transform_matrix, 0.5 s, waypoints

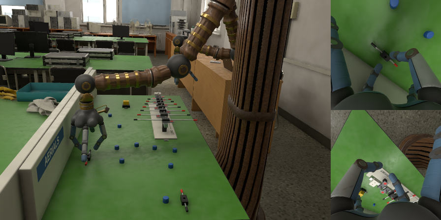R 299 -465 169, 0 0 -100, -13 99 0, 34, tips 0 -26 179, 145 0 158, 0 27 179, -145 0 158. L 684 428 58, -1 -1 -100, -99 -15 1, 38, tips 0 29 179, 146 0 158, 0 -29 178, -143 0 160. Base. Camera 339 1572 624, 1 -95 -31, -100 -3 4
right matrix: -0.991 -0.130 0.001 0.299 -0.130 0.991 0.000 -0.465 -0.001 -0.001 -1.000 0.169; gripper: 0.034; thumb: 0.000 -0.026 0.179; index: 0.145 0.000 0.158; middle: 0.000 0.027 0.179; ring: -0.145 0.000 0.158
left matrix: 0.148 -0.989 -0.009 0.684 -0.989 -0.148 -0.010 0.428 0.008 0.011 -1.000 0.058; gripper: 0.038; thumb: 0.000 0.029 0.179; index: 0.146 0.000 0.158; middle: 0.000 -0.029 0.178; ring: -0.143 0.000 0.160
base: 0.000 0.000 0.000

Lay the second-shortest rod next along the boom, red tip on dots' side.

right matrix: -0.992 -0.129 -0.001 0.159 -0.129 0.992 -0.003 -0.485 0.002 -0.002 -1.000 0.173; gripper: 0.033; thumb: 0.000 -0.026 0.178; middle: 0.000 0.026 0.179; ring: -0.146 0.000 0.157
left matrix: 0.139 -0.990 -0.003 0.688 -0.990 -0.139 0.002 0.435 -0.002 0.002 -1.000 0.038; ring: -0.146 0.000 0.157
